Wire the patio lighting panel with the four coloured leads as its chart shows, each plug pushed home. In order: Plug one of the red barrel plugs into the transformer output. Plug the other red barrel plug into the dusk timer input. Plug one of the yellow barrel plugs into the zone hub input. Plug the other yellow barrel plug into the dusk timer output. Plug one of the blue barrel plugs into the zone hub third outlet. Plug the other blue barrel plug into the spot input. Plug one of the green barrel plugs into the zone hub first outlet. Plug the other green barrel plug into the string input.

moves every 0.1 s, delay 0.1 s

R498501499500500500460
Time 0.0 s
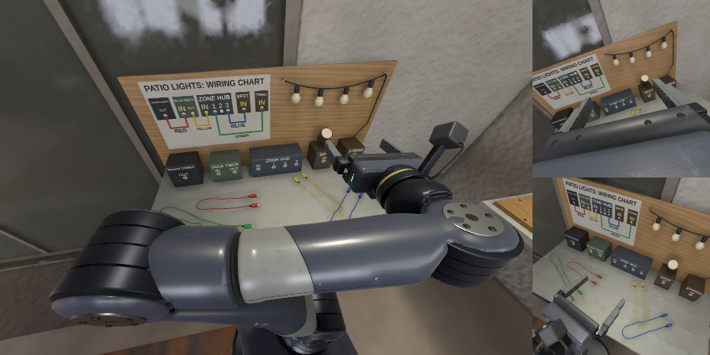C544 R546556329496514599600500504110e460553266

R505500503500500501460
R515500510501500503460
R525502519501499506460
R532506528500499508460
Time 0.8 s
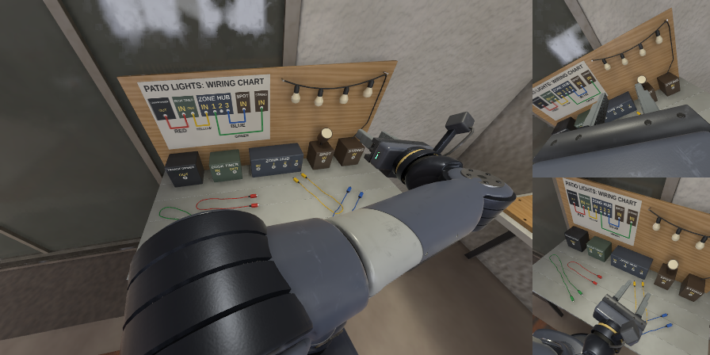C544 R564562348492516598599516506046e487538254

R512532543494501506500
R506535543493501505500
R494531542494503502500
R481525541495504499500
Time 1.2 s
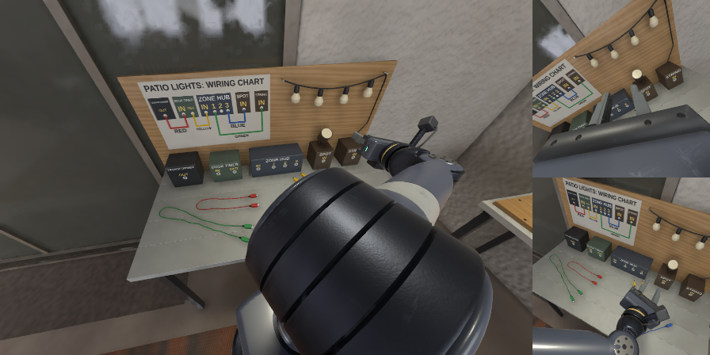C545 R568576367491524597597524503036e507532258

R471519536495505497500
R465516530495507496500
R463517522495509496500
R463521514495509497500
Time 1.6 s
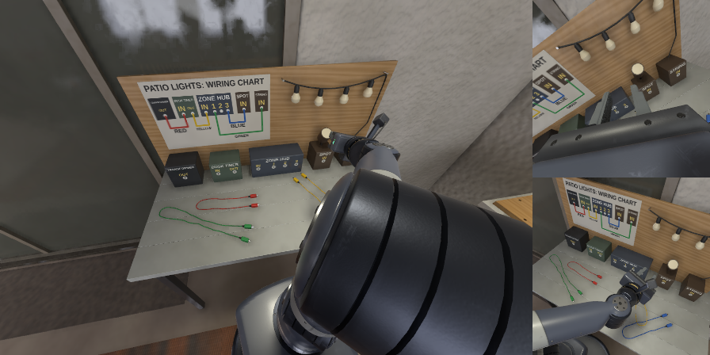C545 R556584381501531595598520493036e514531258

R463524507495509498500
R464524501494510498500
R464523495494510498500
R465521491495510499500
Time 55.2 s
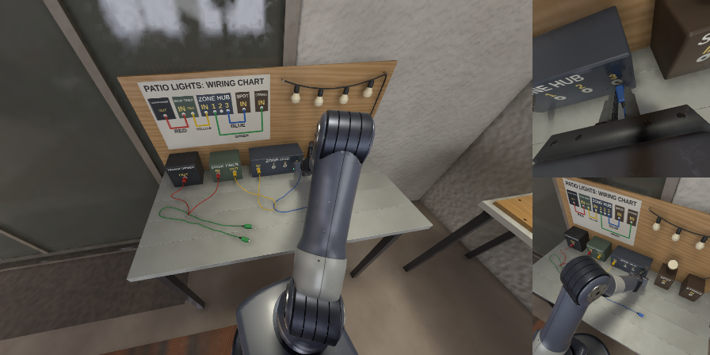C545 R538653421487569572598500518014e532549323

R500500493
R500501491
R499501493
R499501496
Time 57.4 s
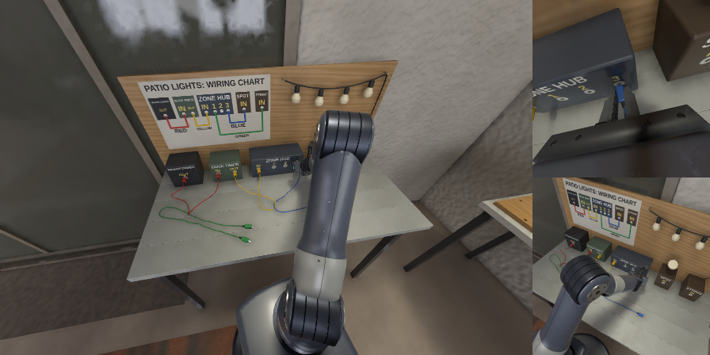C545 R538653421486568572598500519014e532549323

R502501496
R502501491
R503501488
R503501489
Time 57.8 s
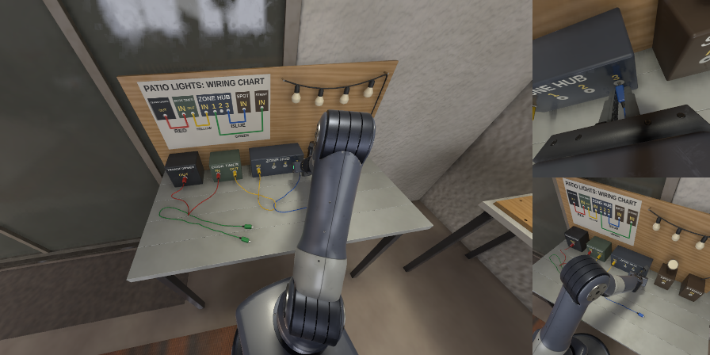C545 R538653420486568572598500518014e532549322

hold
R498502497
R498502498
hold
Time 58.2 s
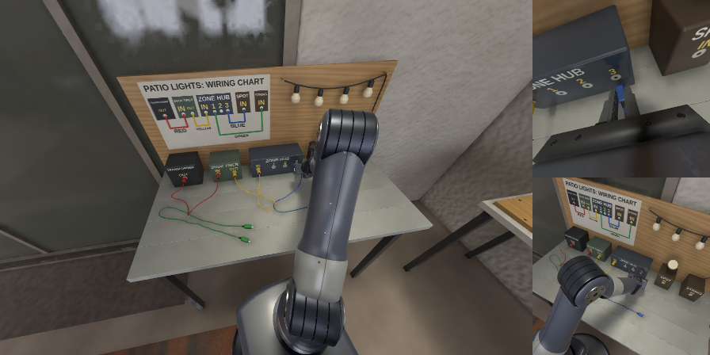C545 R539653418487568573598500518014e532548320

hold
R497501500
R496501503
R496502503
R498502503
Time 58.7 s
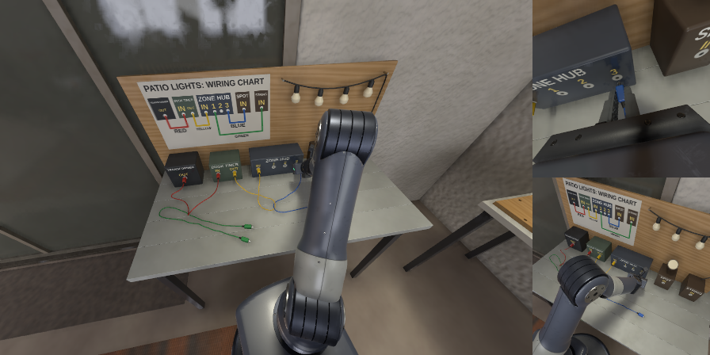C545 R538653418487568572598500518014e532548321

R498501505
R498500507
R498501508
R498501509
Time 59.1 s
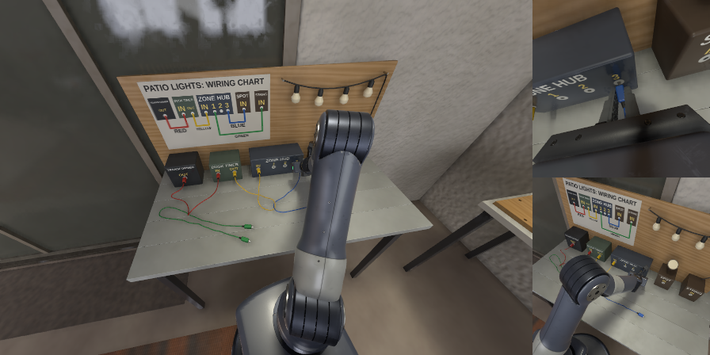C545 R538653421487568572598500518014e531549322

R498501508
hold
R499501500
R500501497
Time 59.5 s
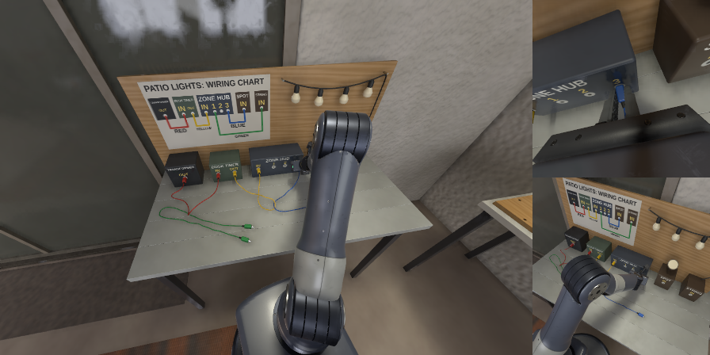C544 R537653423487568572598500518014e531550324

R500501496
hold
hold
R500501496500500499514
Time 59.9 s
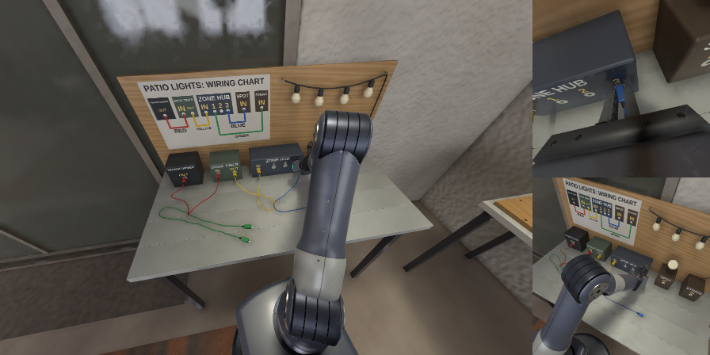C545 R537653422487568573598500518014e531550323

hold
hold
hold
hold
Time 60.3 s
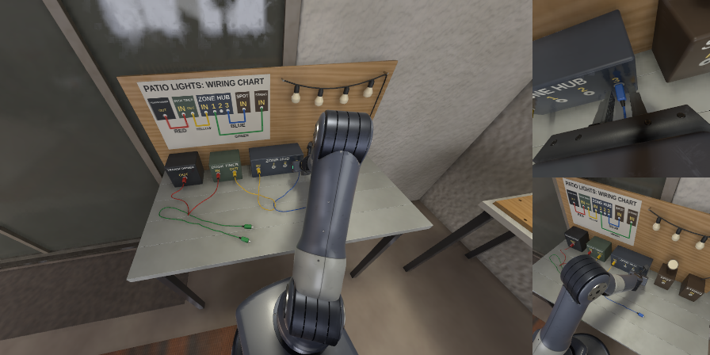C545 R538653422488568572598499518028e531549323

hold
R500491493501501500508
R501481486502504500500
R504477480502510500500
R506481476500515501500
R507488474499517501500
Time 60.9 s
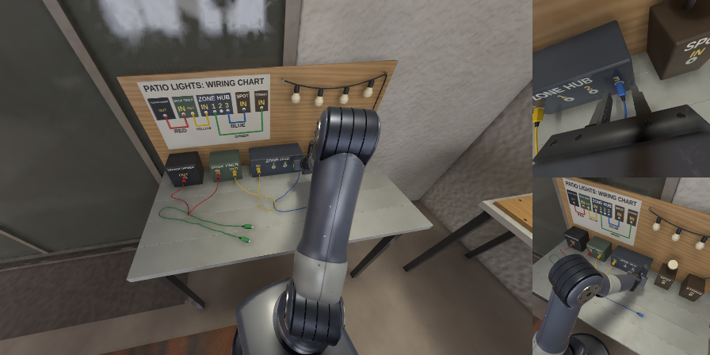C545 R539646417493567574599499510036e530544316

R507494474499518500500
R508497475499518500500
R508499475499518499500
R509499474499518499500
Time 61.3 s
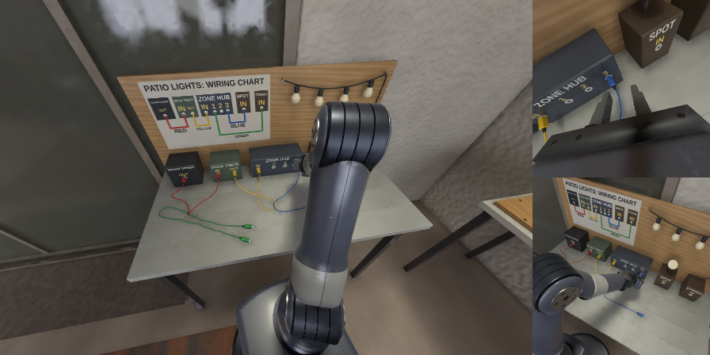C545 R543641407512568573599500484036e525539306

R508499474500518499500
R508500474501519499500
R507500475501518500500
R507500476500518501500
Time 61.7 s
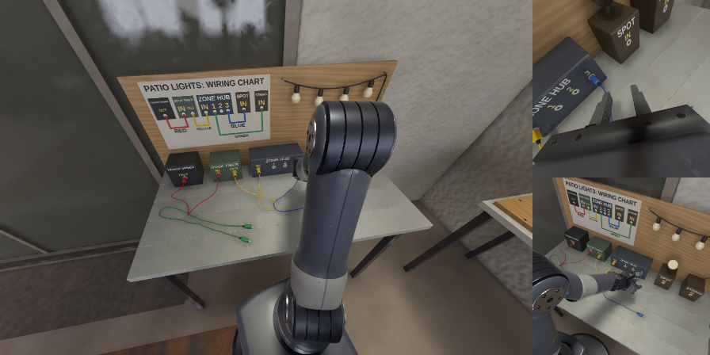C545 R547640396532567567591499458036e522536300

R508500476500518501500
R507500476500518500500
R507499475500519500500
R506499475500519500500
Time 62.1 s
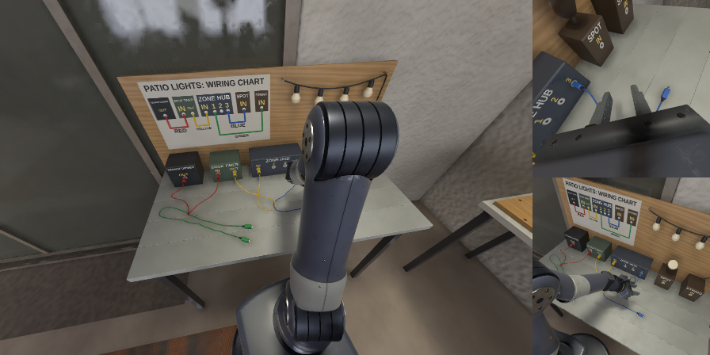C545 R551639386548567557576500435036e520535297

R507499475500518500500
R507499475500518500500
R507500474499518500500
R506500476499516500500
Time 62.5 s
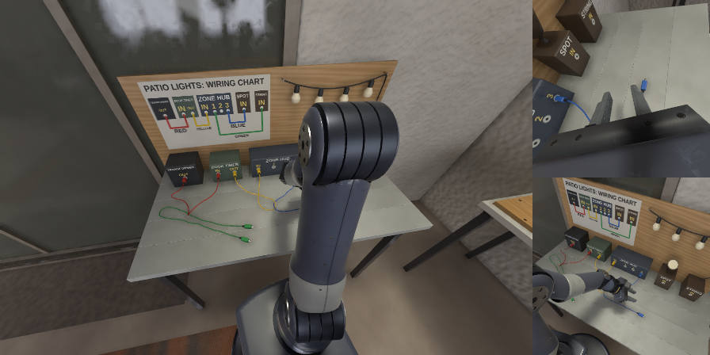C545 R554638376561567542556501417036e519534295

R505499478500513500500
R504499482500509500500
R502500487500505500500
R501500493
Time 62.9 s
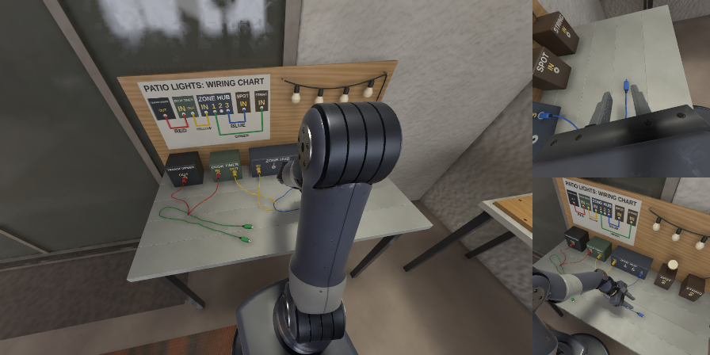C545 R557637366568568529539500408036e518534293

R499501497500501499500
R499501499
hold
hold
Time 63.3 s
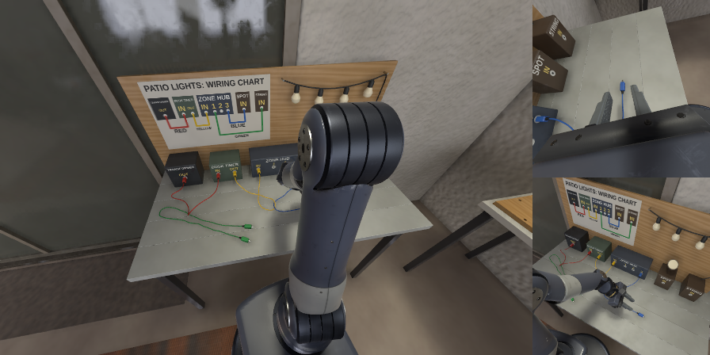C545 R557637365569567527537500407036e518534293

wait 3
R498501500
hold
hold
R499500500
hold
R500502500
R503508502500503500500
R508516505500507500500
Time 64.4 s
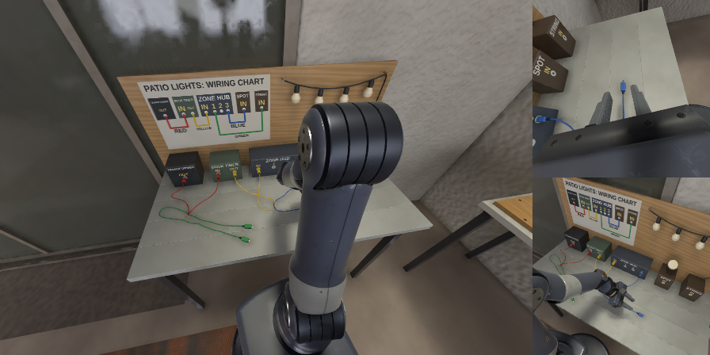C545 R557637365569567527537500407036e518534293

R513525509500510500500
R516530511500512500500
R514530510500512500500
R510525507500510500500
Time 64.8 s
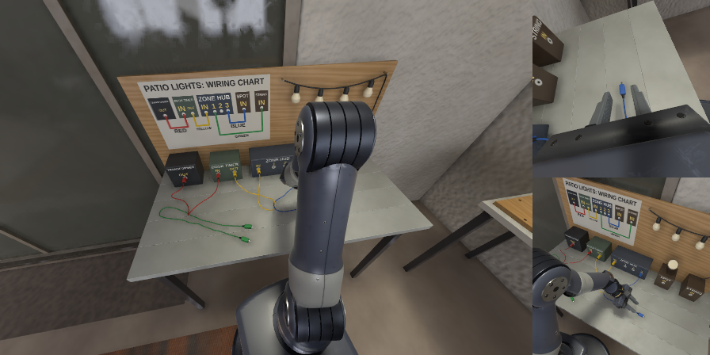C545 R563647369572567517523500403036e519539307

R506518503
R502511501
R499505500500500500500
R499502500
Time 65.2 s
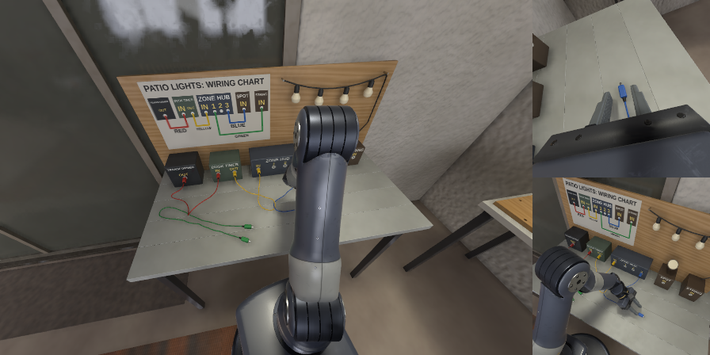C545 R566655371573567511514500401036e521545317

hold
hold
hold
R505514500
R511527501
